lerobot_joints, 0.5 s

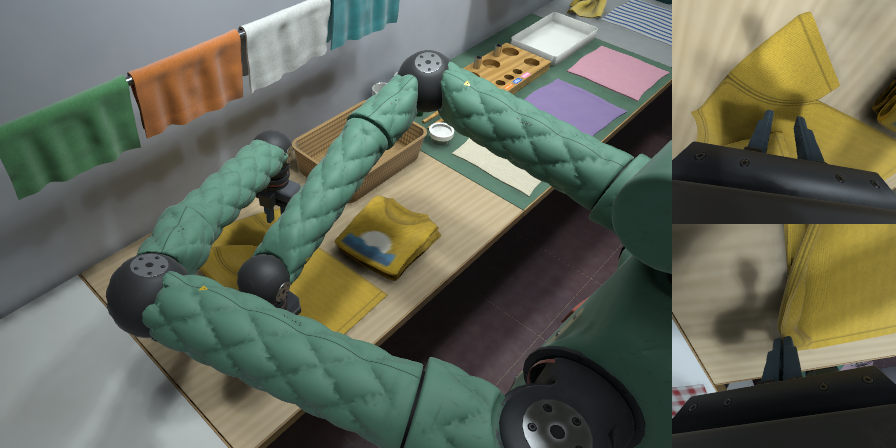R joints 99 0 -107 103 -85 75 -82, 566 255 67, 1 -5 -100, 6 -100 5, 2. L joints 94 25 -105 91 93 -77 -9, 828 20 57, -1 0 -100, -96 -29 1, 30. Torso joints 612. Base. Camera 63 620 1027, 48 -51 -71, -71 -70 2
{"right_j1.pos": 98.8, "right_j2.pos": 0.4, "right_j3.pos": -106.6, "right_j4.pos": 103.4, "right_j5.pos": -85.5, "right_j6.pos": 74.9, "right_j7.pos": -82.3, "right_grip.pos": 2, "left_j1.pos": 93.7, "left_j2.pos": 25.3, "left_j3.pos": -104.6, "left_j4.pos": 90.5, "left_j5.pos": 93.1, "left_j6.pos": -76.9, "left_j7.pos": -8.5, "left_grip.pos": 28, "t1.pos": 612.1, "forward.pos": 0.0, "left.pos": 0.0, "turn_left.pos": 0.0}

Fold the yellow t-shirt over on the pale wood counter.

{"right_j1.pos": 96.0, "right_j2.pos": 10.6, "right_j3.pos": -104.6, "right_j4.pos": 111.8, "right_j5.pos": -92.1, "right_j6.pos": 62.8, "right_j7.pos": -80.6, "right_grip.pos": 0, "left_j1.pos": 93.7, "left_j2.pos": 25.4, "left_j3.pos": -104.6, "left_j4.pos": 90.5, "left_j5.pos": 93.1, "left_j6.pos": -76.8, "left_j7.pos": -8.6, "left_grip.pos": 28, "t1.pos": 612.1, "forward.pos": 0.0, "left.pos": 0.0, "turn_left.pos": 0.0}
